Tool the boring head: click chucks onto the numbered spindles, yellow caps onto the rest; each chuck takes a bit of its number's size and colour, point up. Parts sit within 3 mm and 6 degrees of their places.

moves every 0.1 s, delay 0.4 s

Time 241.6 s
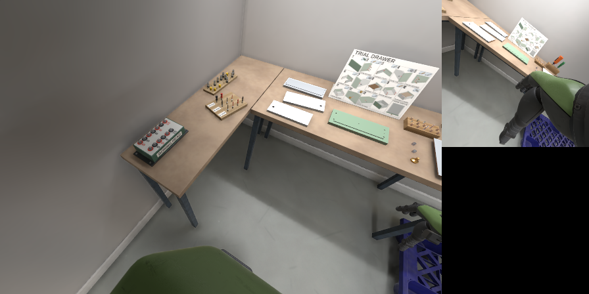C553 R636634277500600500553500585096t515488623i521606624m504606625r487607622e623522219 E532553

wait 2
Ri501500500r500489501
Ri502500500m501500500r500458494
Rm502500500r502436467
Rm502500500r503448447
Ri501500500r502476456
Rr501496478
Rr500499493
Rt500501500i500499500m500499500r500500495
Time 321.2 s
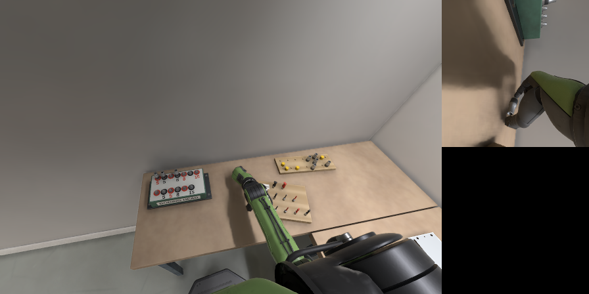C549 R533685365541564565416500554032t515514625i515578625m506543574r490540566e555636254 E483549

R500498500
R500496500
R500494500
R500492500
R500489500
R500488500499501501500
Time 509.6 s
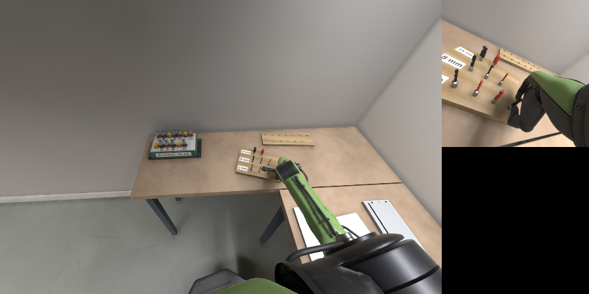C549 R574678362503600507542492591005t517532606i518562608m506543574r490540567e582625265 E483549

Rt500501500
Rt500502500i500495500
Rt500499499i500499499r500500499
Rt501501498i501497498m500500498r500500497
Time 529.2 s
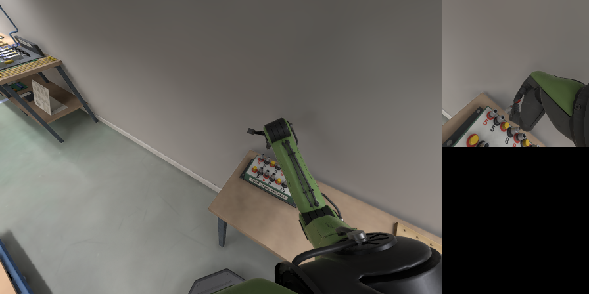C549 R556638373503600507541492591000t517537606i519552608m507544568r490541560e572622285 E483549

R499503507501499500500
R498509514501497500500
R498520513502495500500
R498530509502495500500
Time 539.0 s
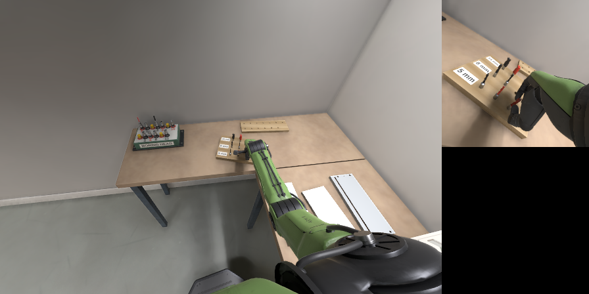C549 R538678391501600508508492599001t518535606i519559608m506543574r490540566e551623291 E483549

Rt500500499i500499499m500500498r500500499
R500496500m500500497r500500497
R500490500t500503499i500497499m500500497
R500478500500502500500m500500497r500500497
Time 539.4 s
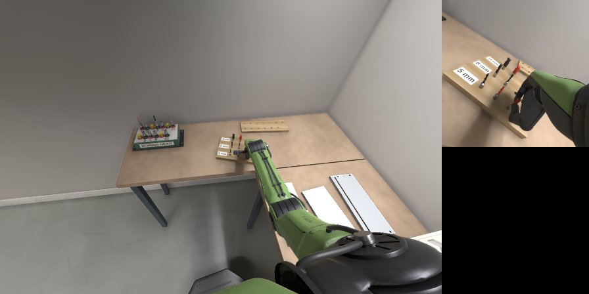C549 R538677391501600508508492599000t518535607i519555608m506543574r490540566e551623291 E483549

R500464500500503500500m500500497r500501498
R499454501500503500500i500497499m500500497r500501498
R498449501500503500500r500501498
R493448505t501503499m500501498r500501498
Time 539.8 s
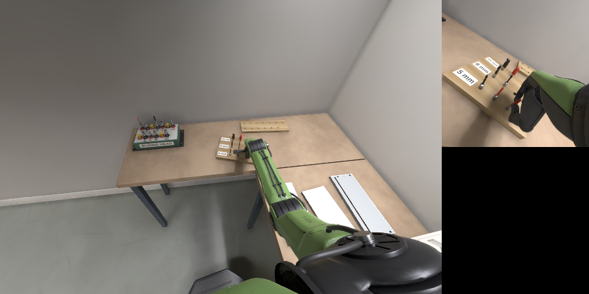C549 R538673391501600508509492599000t517535606i519554607m506543571r490540563e552623290 E483549

R486450511499499500500t501504498i501497498m500501498
R477459518499495500500m500501498r500501498
R469471525500492500500m500500498
R469483526500491500500
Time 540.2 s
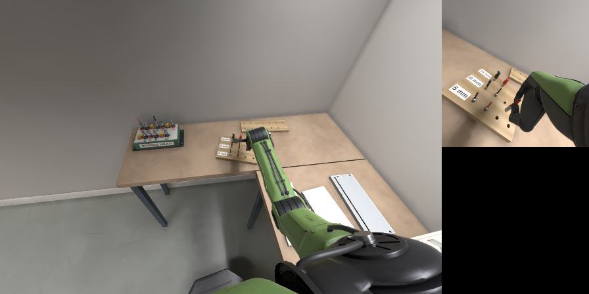C549 R537652392501600509513491599000t517535606i519554608m506544568r490541560e553621294 E483549

R475491520500493500500
R485497511500496500500
R494499504
hold
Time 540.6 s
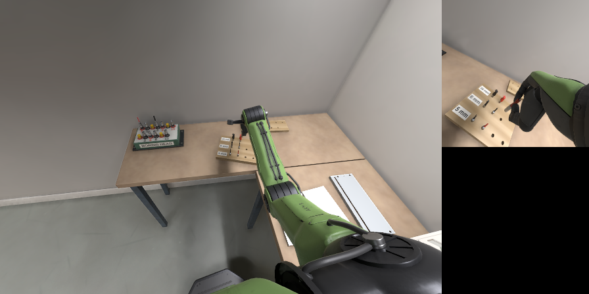C549 R527639400500600508505492600000t518536606i519554607m506544566r490542558e544613305 E483549

R500500500
hold
B503500504
B512500515
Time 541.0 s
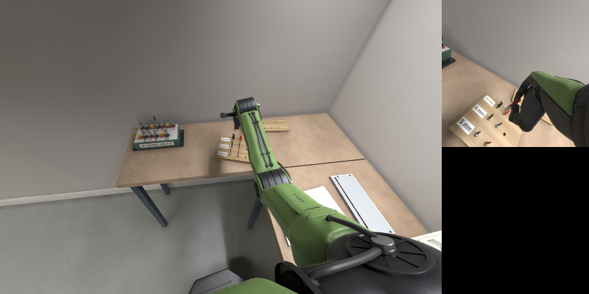C549 R522638404500600507499493600000t518536606i519554607m506544565r490542558e541610307 E483549

B525501532
R497502503500499500500 B537502548
R495503505 B546502559
B553503565
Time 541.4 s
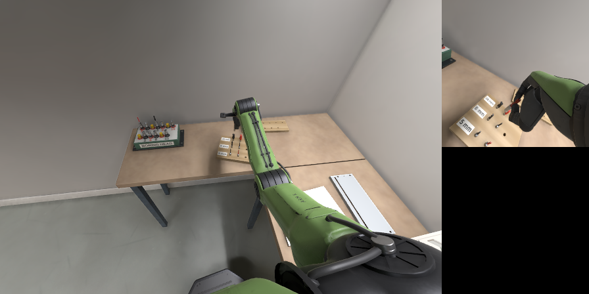C549 R522638404500600508499492600000t518536606i519554607m506544565r490542558e539610309 E483549

B556503570
R499499499 B555504569
B550503563
B543502553
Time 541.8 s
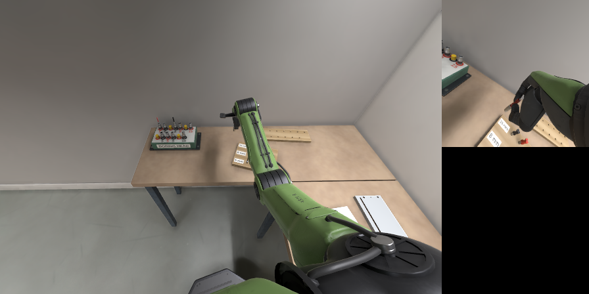C549 R522638404500600508499492600000t518536606i519554607m506544565r490542558e540610307 E483549

B533502540
R502498497 B521501527
hold
R503497497
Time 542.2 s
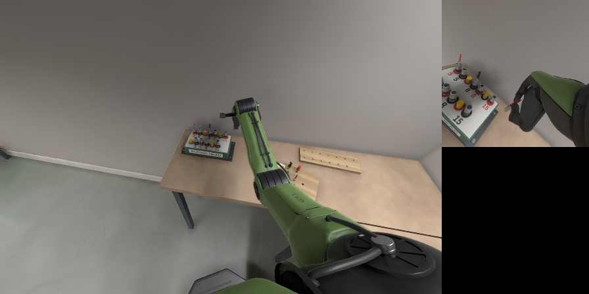C549 R522638404500600508499492600000t518536606i519554607m506544565r490542558e539610309 E483549

hold
hold
R498502501500500500500
hold
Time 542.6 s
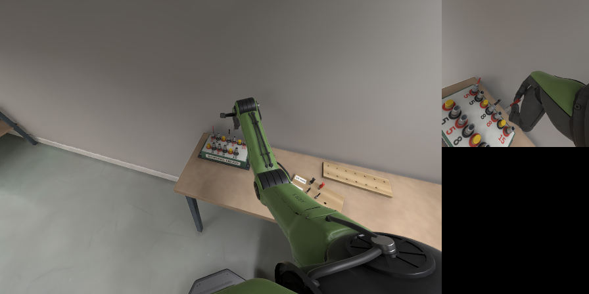C549 R522638404500600508499492600000t518536606i519554607m506544565r490542558e542610306 E483549

R500500500
hold
hold
hold
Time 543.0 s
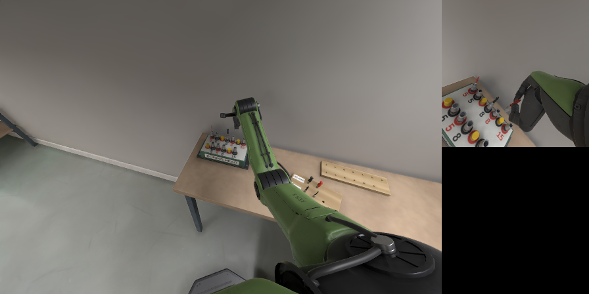C549 R522638404500600508499492600000t518536606i519554607m506544565r490542558e541610306 E483549

R499504508500499500500
R499509514501498499500
R499520514501498499500
R499530509501498499500
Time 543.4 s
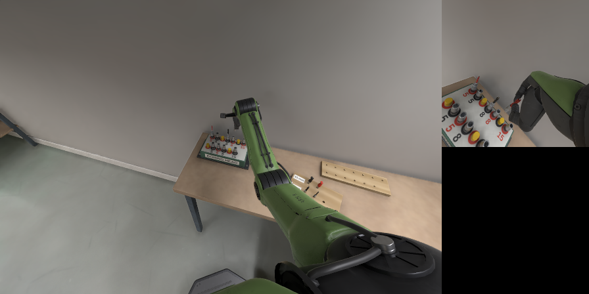C549 R522638404500600508499492600000t518536606i519554607m506544565r490542558e541610307 E483549

R499529504501498500500
R500522501501499500500
R500512500
R500504500
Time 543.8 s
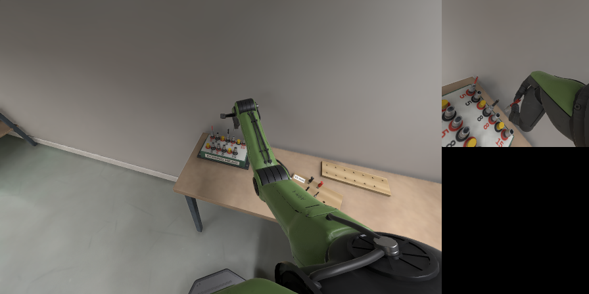C549 R522646409501600509496491599000t518536606i519554607m506544565r490542558e539608310 E483549

hold
hold
R501502499501500500500
R501505499
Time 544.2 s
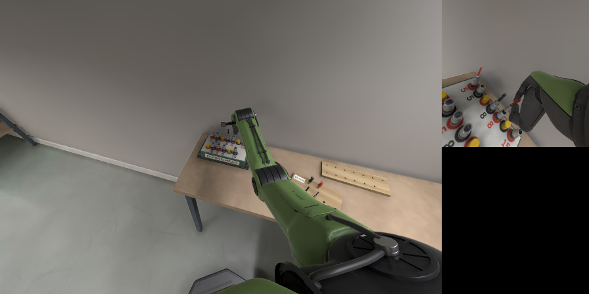C549 R522652410501599510495490599000t518536606i519554607m506544565r490542558e539608309 E483549

R501507499501500500500
R500506500
R500504500
hold
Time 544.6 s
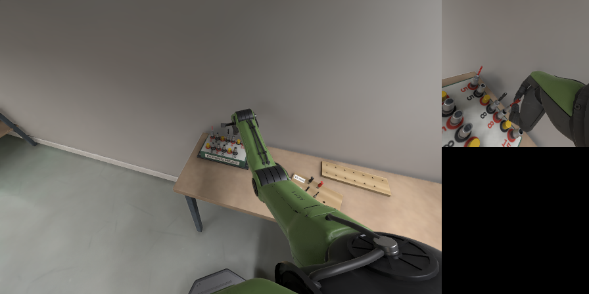C549 R522653410501599511495489599000t518536606i519554607m506544565r490542558e539609309 E483549

hold
R500503500
R500505500
R500506500
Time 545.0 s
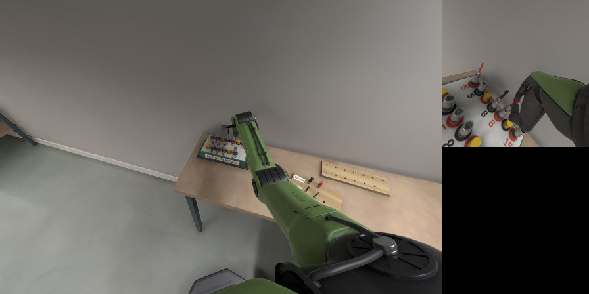C549 R522655410501599511495489599000t518536606i519554607m506544565r490542558e539609308 E483549

R500506499
R500504499
R499502500500500500500
R499500500
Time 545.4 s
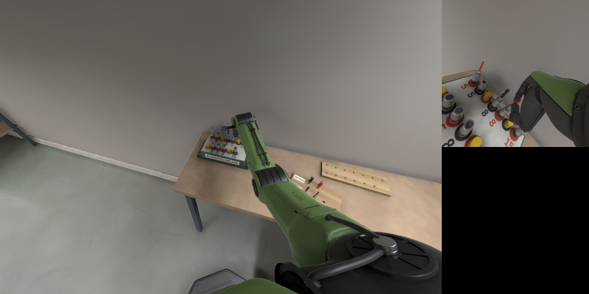C549 R522657410501599511495489599000t518536606i519554607m506544565r490542558e539609308 E483549

Rt501503499i500496498
Rt500502500i500497499
Rt500501500i500499500
Rt500499500i500501500
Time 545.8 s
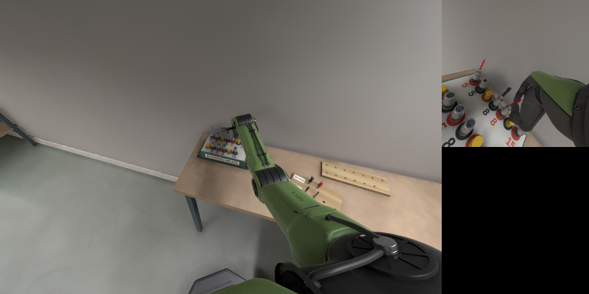C549 R522658410500599511495489599000t518536606i519554607m506544565r490542558e539609309 E483549

Rt500498500i500502500
Rt500496501i500504500
Rt500495501i500504500
Rt500496500i499507500m500499504r500499503
Rt500499499i499506500m500500506r500499505
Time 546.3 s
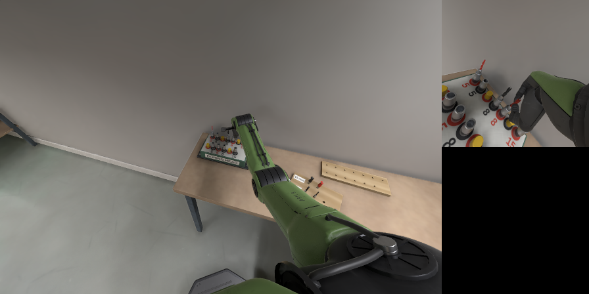C549 R522658410500599511495489599000t518534606i519555608m506544565r490542558e539609308 E483549

Rm500500506r500499505
Rt500501500m500500505r500499505
R500499500
R500493500
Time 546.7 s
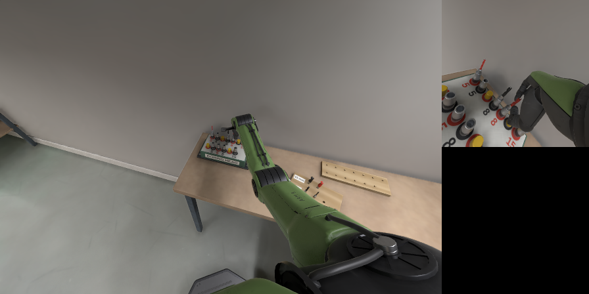C549 R522658410501599511495489599007t518530607i518560608m506543567r490542560e539609308 E483549

R500486500m500500501
R499477499
R497471495
R491476485499499500500
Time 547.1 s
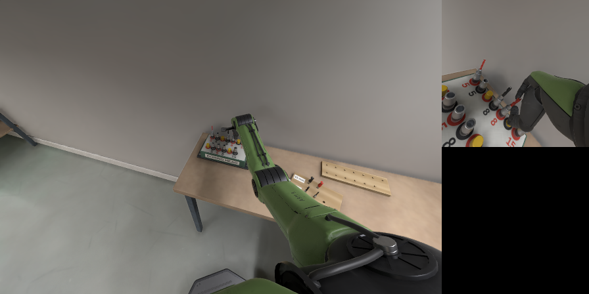C549 R522657410501599511495489599008t518531606i518563608m506543573r490541566e539609308 E483549

R485487474498497500500
R479495465498495501500
R476498462498494501500
R480500468498495501500
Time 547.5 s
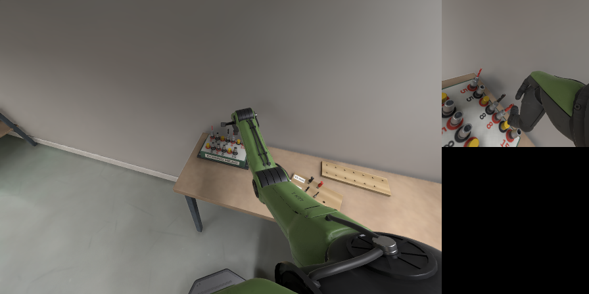C549 R521647408501599512495489599008t518531606i518563608m506543574r490541566e540611307 E483549

R487500479499496500500
R493501490
hold
hold
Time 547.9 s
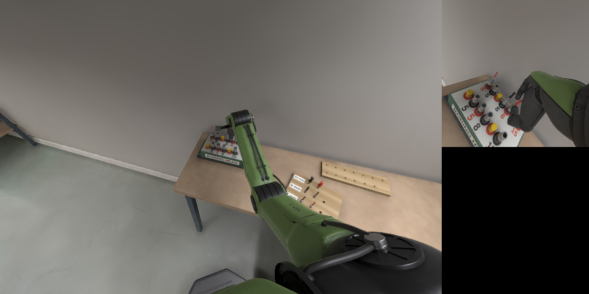C549 R513645394499600509488491599008t518531606i518563608m506543574r490541566e538619297 E483549

hold
B499500499
B496500492
B489500479
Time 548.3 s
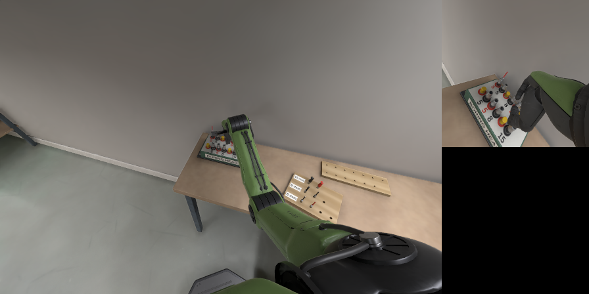C549 R510645390499600508485492599008t518531606i518563608m506543574r490541566e537621295 E483549

B480501465
B472501454
R502497496 B467501448
R501498498 B463501440
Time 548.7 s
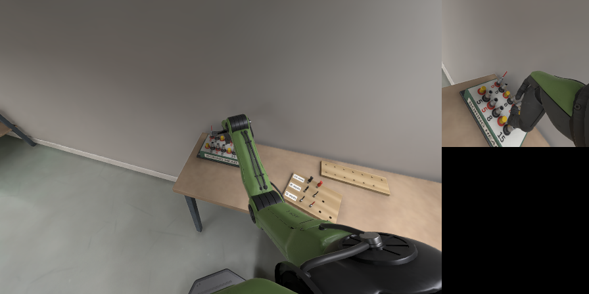C549 R511645389499600508485492599008t518531606i518563608m506543574r490541566e538620294 E483549

B461502433
R500500500 B462502431
B464502434
B467501442
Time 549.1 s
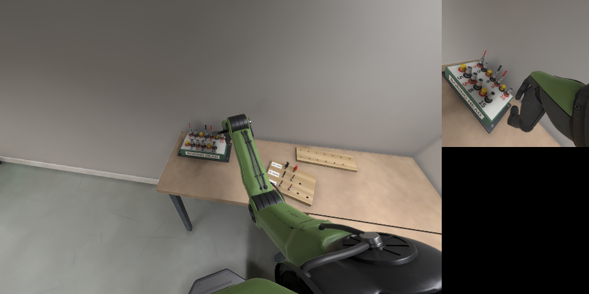C549 R510645390499600508485492599008t518531606i518563608m506543574r490541566e539620292 E483549

B472501452
B479500463
R498501502 B488500477
B496500490
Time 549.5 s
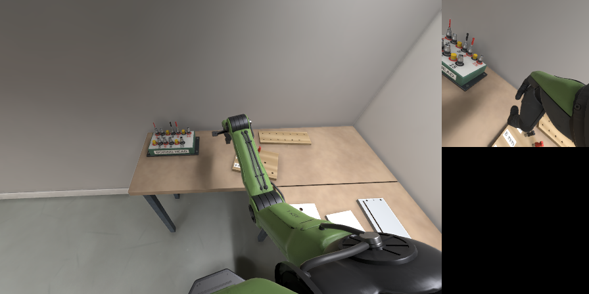C549 R510645390499600508485492599008t518531606i518563608m506543574r490541566e536621295 E483549

R498502503
hold
hold
R501498498500500500500
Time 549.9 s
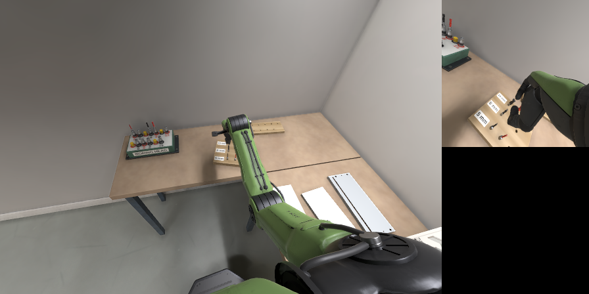C549 R510645390499600509485491599008t518531606i518563608m506543574r490541566e536621296 E483549

hold
hold
R499501501
hold
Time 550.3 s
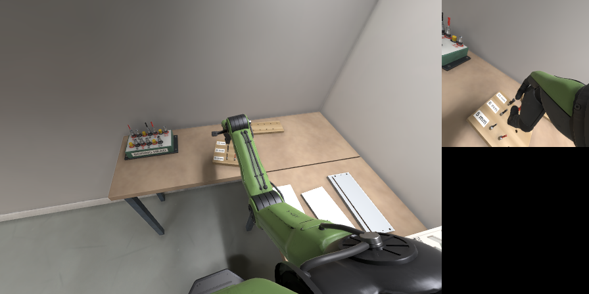C549 R510645390499600508485492599008t518531606i518563608m506543574r490541566e537620295 E483549

hold
R501506498
R503515497
R504528496
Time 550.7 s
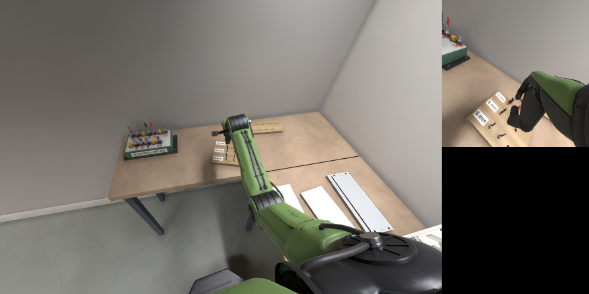C549 R510645390499600508485492599008t518531606i518563608m506543574r490541566e537620295 E483549

R505538496
R504545496
R502545498
R500540499
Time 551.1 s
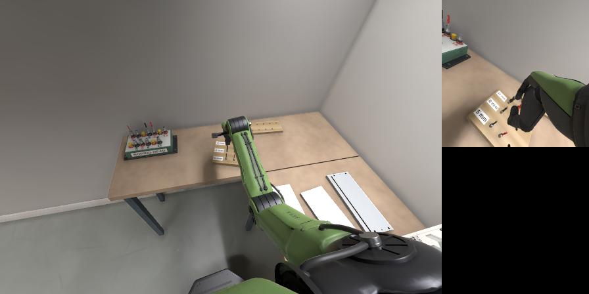C549 R511651389499600508485492599008t518531606i518563608m506543574r490541566e538622293 E483549

R499532500500499500500
R500523500
R500515500
R500507500
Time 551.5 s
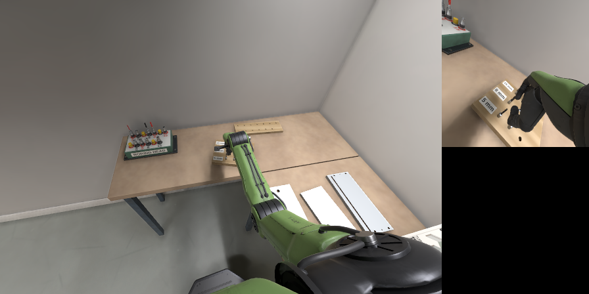C549 R512670388499600508485492599008t518531606i518563608m506543574r490541566e538624290 E483549

hold
hold
Rt500504500i500496500
Rt500505500i500495500
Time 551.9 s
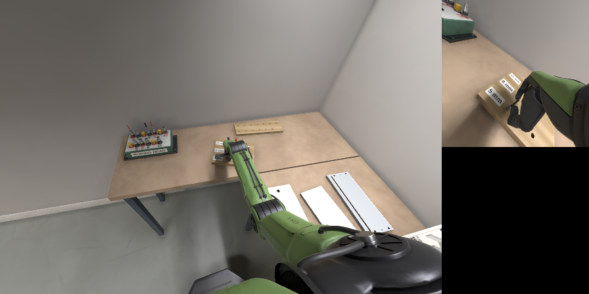C549 R512678388499600508484492598008t518531606i518563608m506543574r490541566e538624290 E483549

hold
Ri501495500
Ri501495500
Rt500501500i501495500
Rt500502500i501495500
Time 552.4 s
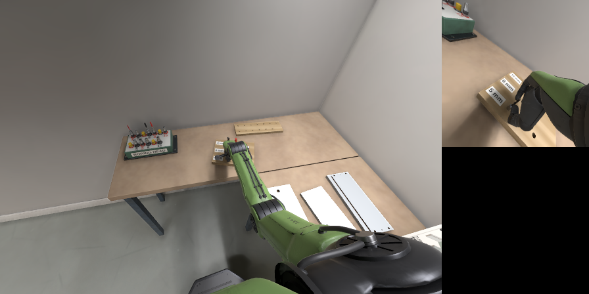C549 R512677388499600508484492598001t518535606i518559608m506543574r490541566e538624290 E483549

Rt500503500i500496500
Rt500499500i500499500
Rt500501498i500498498m500500499r500500499
R500499500m500500497r500500497
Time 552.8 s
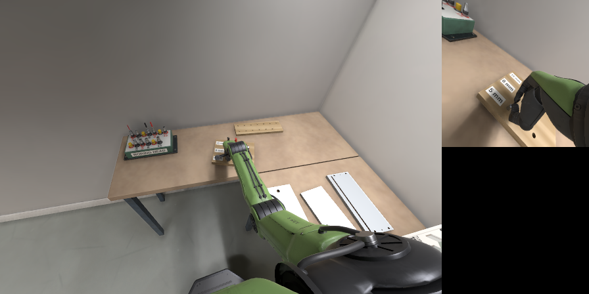C549 R512677388499600508484492598000t518536606i519554608m506543574r490541566e538624290 E483549

R500494500t500504498i500497498
R500486500m500500497r500500497
R500474499500501500500m500500497r500500497
R500463500m500500497
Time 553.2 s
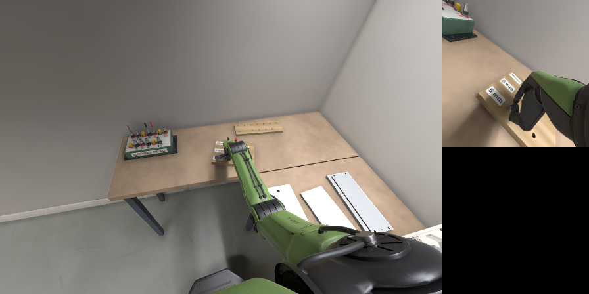C549 R512677388499600508484492598000t518536606i519553608m507543573r490541565e538624290 E483549

R500455500500501500500t501502499r500501498
R499450500500501500500m500501498
R497449502
R493451505
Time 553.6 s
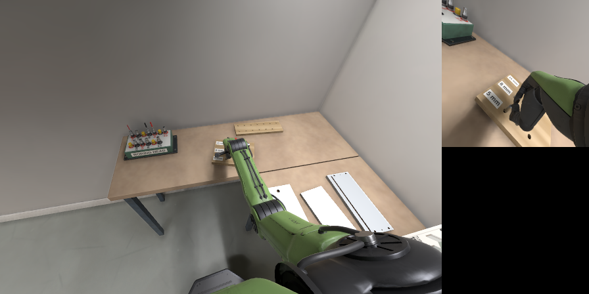C549 R512669388499600508485492599000t517537606i519552608m507543570r490541561e539624290 E483549

R484461511499497500500
R476473516500494500500
R476485516500494500500m500499501
R482494512500496500500
